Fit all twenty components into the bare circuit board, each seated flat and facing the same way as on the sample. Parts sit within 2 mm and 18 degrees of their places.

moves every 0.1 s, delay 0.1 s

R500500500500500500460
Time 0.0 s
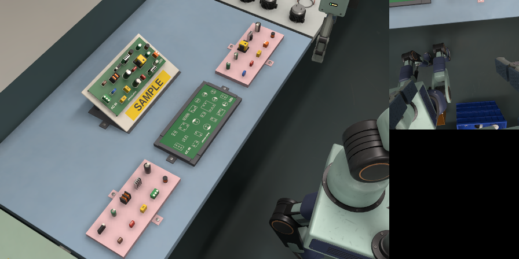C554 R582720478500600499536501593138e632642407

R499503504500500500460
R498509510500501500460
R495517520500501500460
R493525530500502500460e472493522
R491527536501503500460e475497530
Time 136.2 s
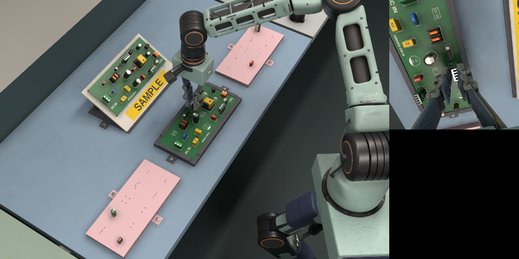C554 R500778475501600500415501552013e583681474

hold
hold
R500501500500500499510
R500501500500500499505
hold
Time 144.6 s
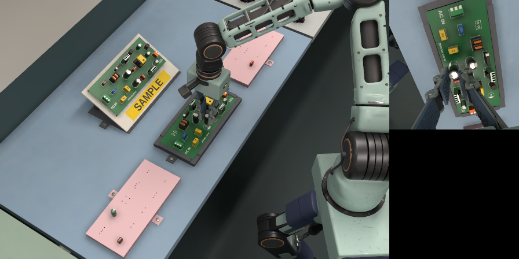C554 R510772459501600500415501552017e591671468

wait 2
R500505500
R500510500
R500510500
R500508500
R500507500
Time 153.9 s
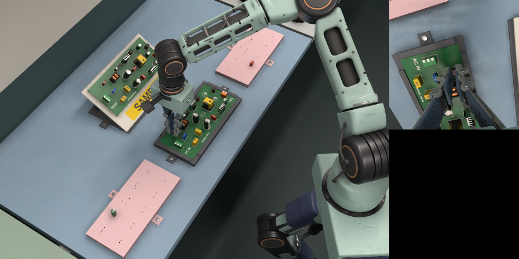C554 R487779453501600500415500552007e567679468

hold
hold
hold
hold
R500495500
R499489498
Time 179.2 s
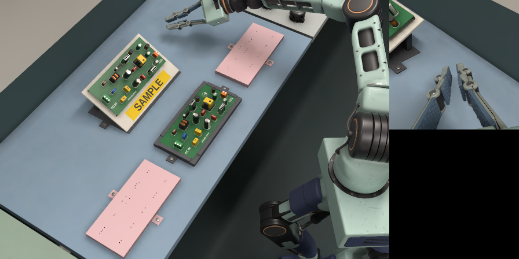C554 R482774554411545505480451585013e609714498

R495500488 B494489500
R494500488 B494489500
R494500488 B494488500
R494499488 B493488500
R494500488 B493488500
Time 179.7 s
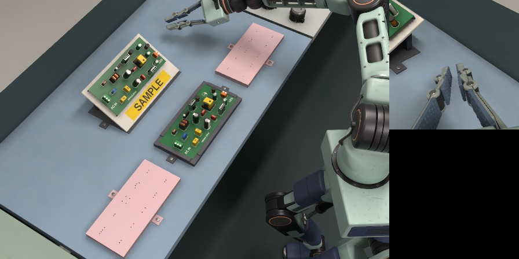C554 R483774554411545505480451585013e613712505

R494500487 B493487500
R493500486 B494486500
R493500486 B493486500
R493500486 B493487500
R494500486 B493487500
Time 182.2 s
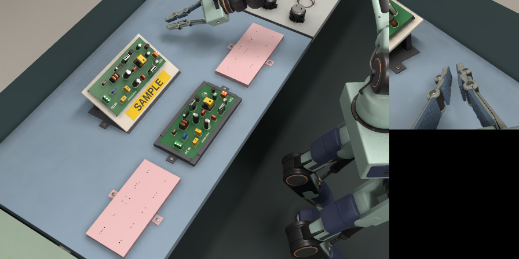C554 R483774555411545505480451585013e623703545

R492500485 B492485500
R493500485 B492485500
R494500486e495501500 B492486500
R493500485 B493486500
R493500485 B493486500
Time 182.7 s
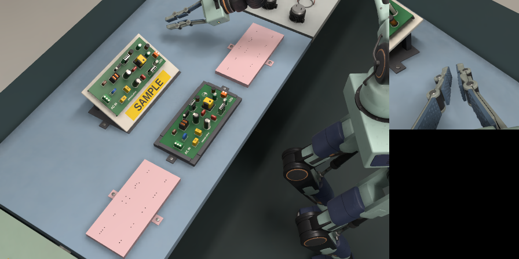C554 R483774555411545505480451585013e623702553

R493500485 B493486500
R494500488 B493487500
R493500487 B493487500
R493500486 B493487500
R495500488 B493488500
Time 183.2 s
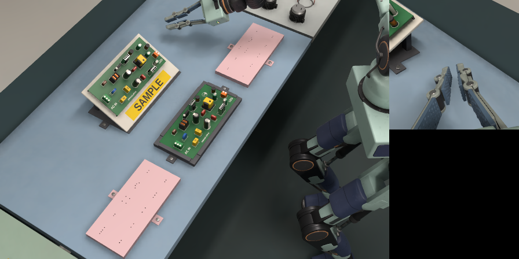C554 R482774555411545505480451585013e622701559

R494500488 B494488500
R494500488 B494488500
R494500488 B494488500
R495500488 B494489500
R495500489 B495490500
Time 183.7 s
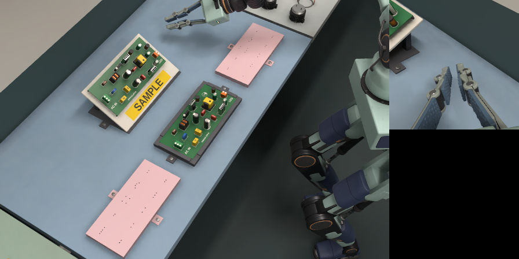C554 R482774555411545505480451585013e621700565

R495500490 B495490500
R495500490 B495490500
R496500490 B495490501
R496500491 B495491500
R496500491 B495491500
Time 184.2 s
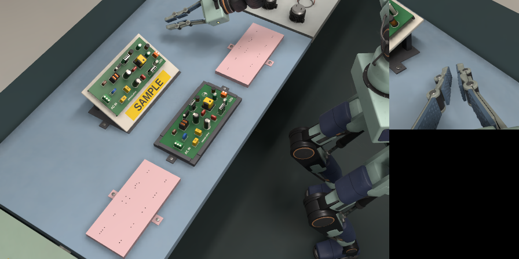C554 R482774555411545505480451585013e619700570

R496500492 B495492500
R496500492 B496492500
R497500493 B497493500
R497500493 B497494500
R497500493 B497494500
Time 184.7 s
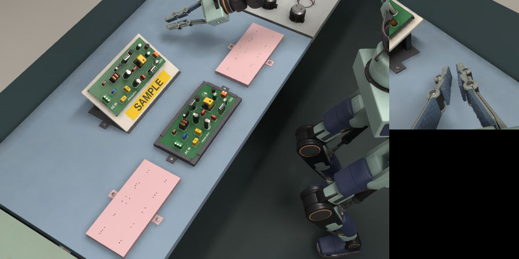C554 R482774555411545505480451585013e618699573

R497499494 B497494500
R497500496 B497495500
R498500496 B497496500
R498500496 B498496500
R498500496 B498496500
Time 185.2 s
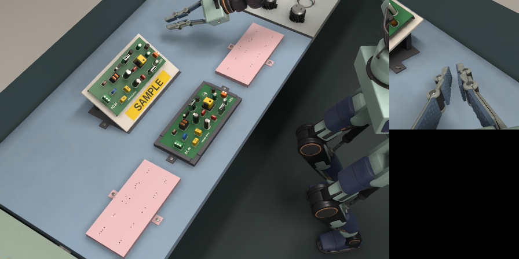C554 R483774555411545505480451585013e617699575

R498500497 B498497500
R499500497 B499498500
B499498500
hold
R500500500
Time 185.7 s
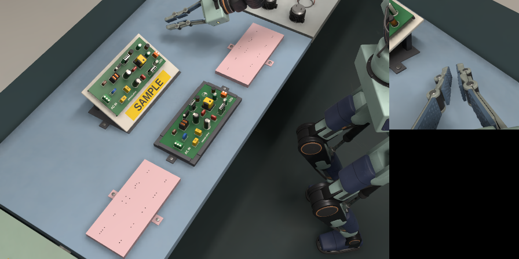C554 R483774555411545505480451585013e617699576

hold
hold
hold
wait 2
R500499500e501499498
Re501499497
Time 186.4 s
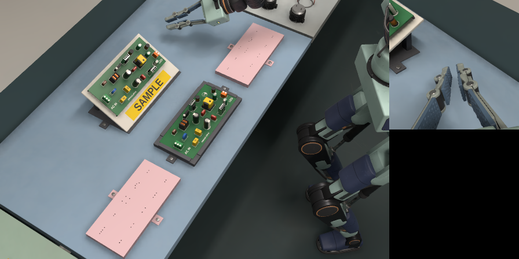C554 R483774555411545505480451585013e617699576

Re502500496
Re502500496
Re502500495
Re502500494
R500499499e503501493
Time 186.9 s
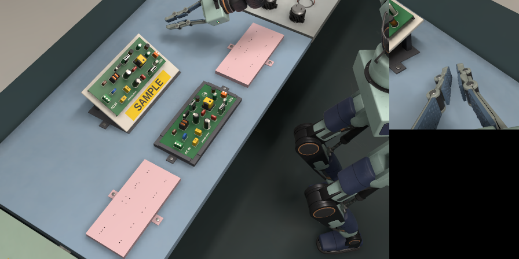C554 R483774555411545505480451585013e618699573

Re503501492
Re503501491
Re503501490
Re503502490
R500500500e503502490
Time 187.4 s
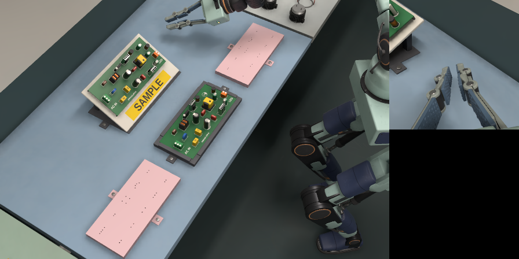C554 R483774555411545505480451585013e620700568

Re503502490
R500500500e503502491
Re502503492
Re502502494
R500501500
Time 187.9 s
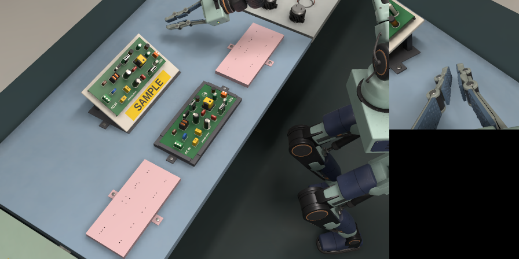C554 R483774555411545505480451585013e621701564

Re500502498
hold
R500500500
hold
hold
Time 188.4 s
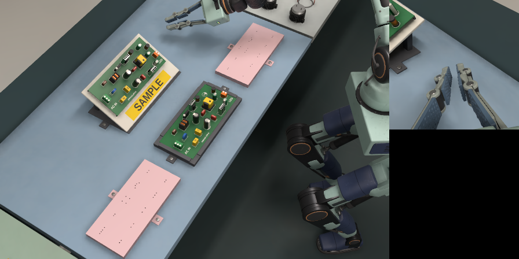C554 R483774555411545505480451585013e622701563

hold
R500499500497501500500
R500498499494502501500
R500497498489503502500
R500496498484504502500
R500493497479506502500
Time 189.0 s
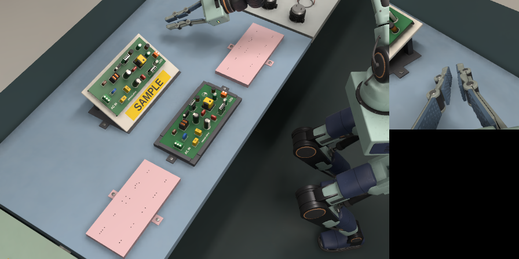C554 R483773554410544502484462591013e624704565

R501491496474507502500
R501490495469508501500
R501490495465509501500
R500489494461509500500
R500489494458509499500
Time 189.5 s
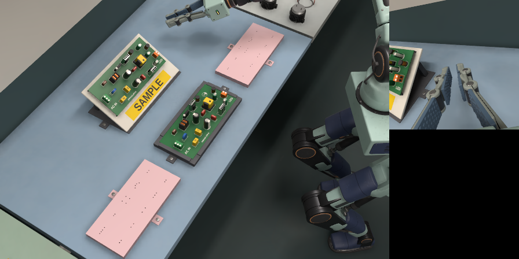C554 R483768551409541492500518598013e628708569

R501488492454510497500
R501489492451510495500
R500489491449509493500e491474481
R500489491447509490500e485469475
R500489491446509488500e483475476
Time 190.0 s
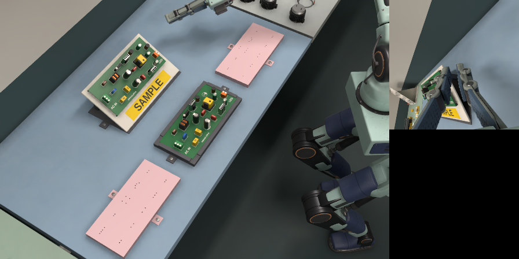C554 R483761547410534474521587544013e626700563

R501492491445508485500
R500494490445507482500
R501496490446506479500
R501498490447505477500e483501495
R500499490447504475515e486509503
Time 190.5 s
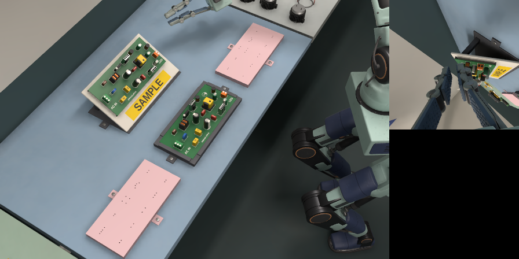C554 R484757542415527454550570448013e617696557

R500502490450503473500e491518512
R501504492453502472526e497527521
R501504491455501471500e497530521
R500506492457500470517e493527515
R500507490460499469500e489525511
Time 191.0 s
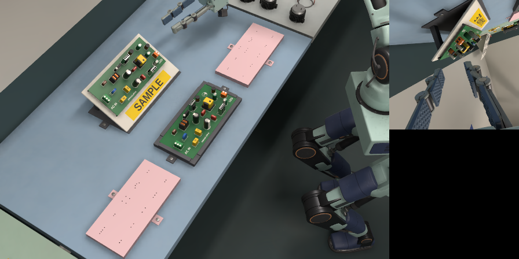C554 R484759537426519436559473424043e613709565

R500508490463499469522e487522508
R500508491466498470500e486520505
R500509492470497472522e486521504
R500510492474496474500e485518501
R500509493478496477522
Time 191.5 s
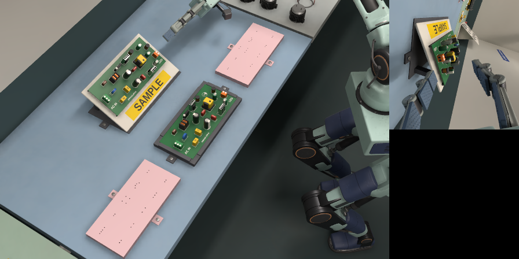C554 R484763532438512423526410465080e605720568

R500508493482496480500
R500507495486497484511
R500506496490497489500
R501505496494497493500
R501504497497497497500
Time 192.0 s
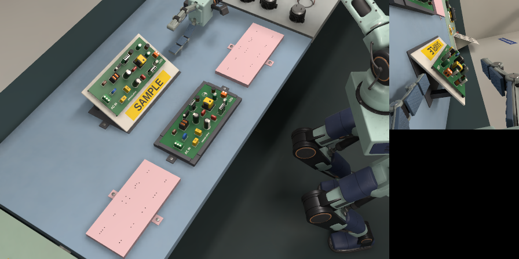C554 R484767529447507416497400493100e598726566

R500502499
hold
R500500499
hold
hold
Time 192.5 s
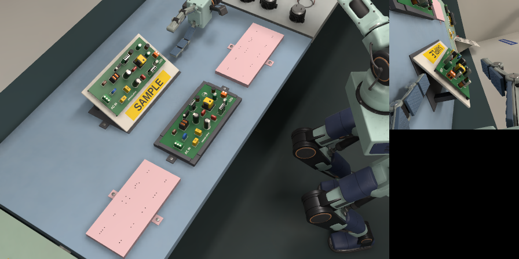C554 R485768528448507415496400495100e597727566

R500500500501499502500
R500500500503498505500
R500500499505496509500
R500500499506494512500
R500501500507493514500
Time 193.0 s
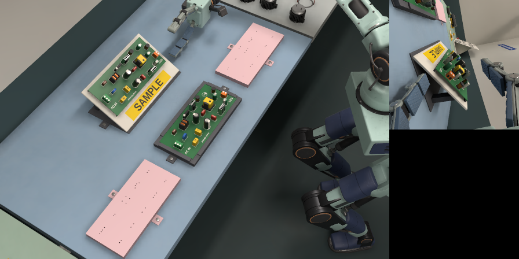C554 R485768528452506413506401489100e595730566

R500501500508492516500
R499501500509492517500
R499502500509493516500
R500502500508493515500
R500502500507494513500
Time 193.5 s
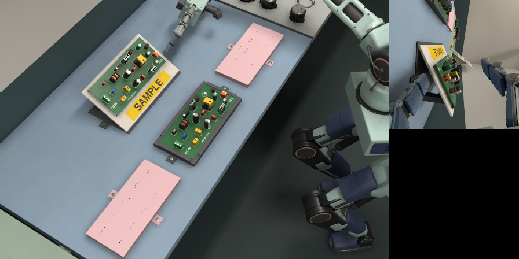C554 R484769528463508408538410477100e588738564

R500502500505495510500
R500501501503497506500
R499501500501499503500
R500500500
hold
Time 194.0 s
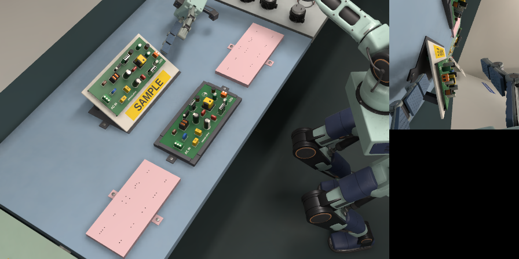C554 R484770528468509406551418474100e586741562

hold
R499501497
R497501492
R496501486
R494502482e496493495
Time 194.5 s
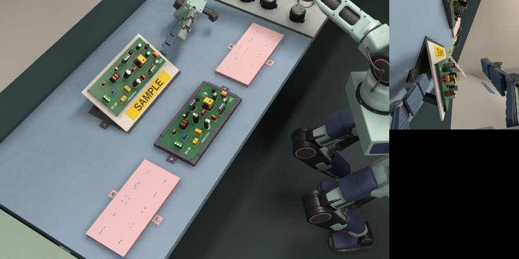C554 R484770526467509406551418474100e585740562

R493502479e496493495
R493502478
R494502481
R494502483
R495501486
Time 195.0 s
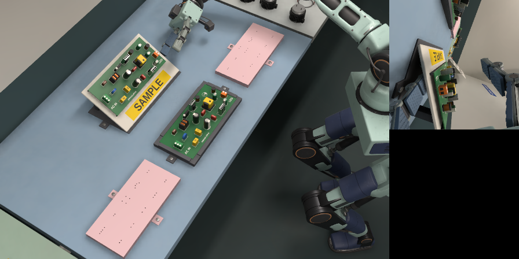C554 R480771515468509406551418474100e583738560

R497501490
R498501493
R499501495
R500501497
R501501498
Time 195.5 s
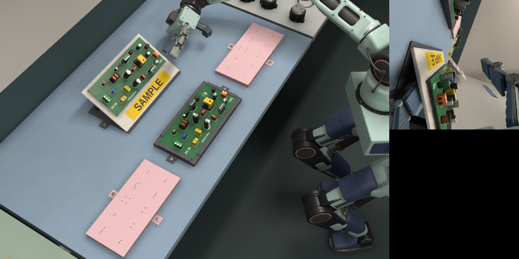C554 R479772511467509406551418474100e583737559

R502501499
hold
R501500500
hold
hold
R500501500502500499500
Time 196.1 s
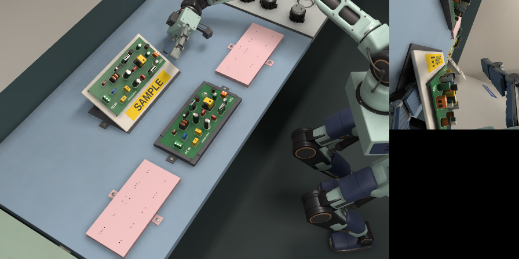C554 R479772510467509406551418474100e584737559

R500501501504500498500
R498502502506500498500
R496503503508500497500
R494502506
R494499511
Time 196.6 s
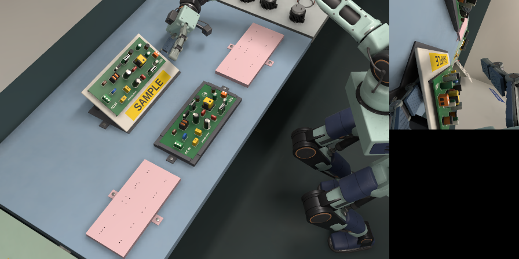C554 R478773511468519407548419466100e582734557

R500499517499500501500
R506496520497500501500
R509496523496500501500
R509497524495500502500
R508499521496500502500
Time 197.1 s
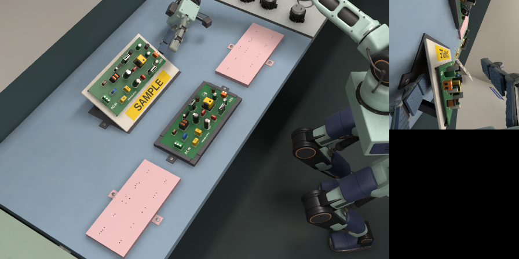C554 R480772522468515407549419469100e583739560

R507500518496500501500
R506499513
R504500509498500501500
hold
hold
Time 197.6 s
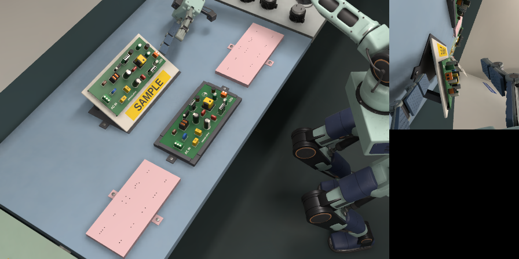C554 R483771530467510406551418474100e584743561

hold
hold
R494498493503494502500
R490498488506490504500
R490501488505492504500e461522461
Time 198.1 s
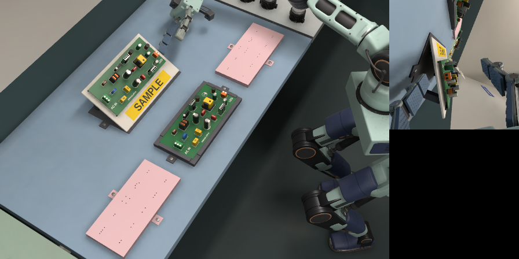C554 R481771527474513404556421474100e576748554

R496498492503495503500e474514470
Re488506484
R500498497500499501500
hold
hold
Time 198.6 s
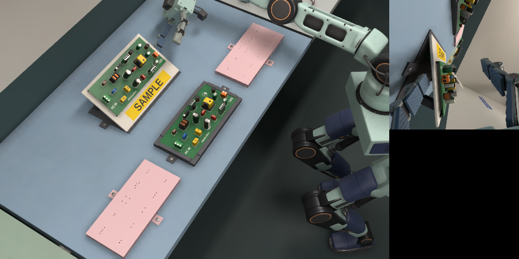C554 R480770525478515404559423475100e569751546

hold
R497504484501498501500
R495506468502497502500e504479503
R496505467e507478507
R499502479e508484508
R500502489501500500500e504492505
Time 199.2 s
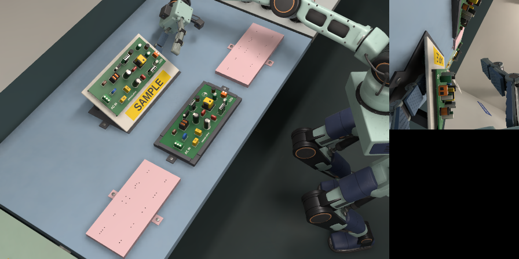C554 R478772514481516403561425476100e571744548

hold
hold
hold
R501498500
R501496499
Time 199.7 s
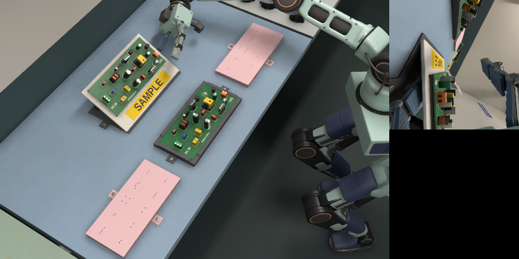C554 R478773512481516403561425475100e572743549

hold
hold
R498503501
R496508502e496516498
R497508502
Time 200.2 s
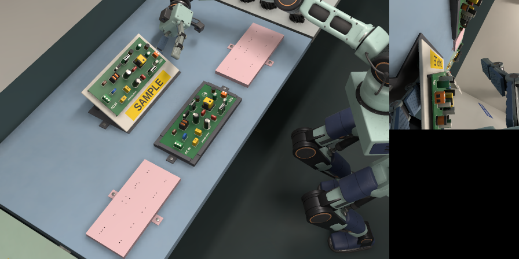C554 R478773512481517403561425475100e571745548

hold
hold
hold
R503496499
R506492497
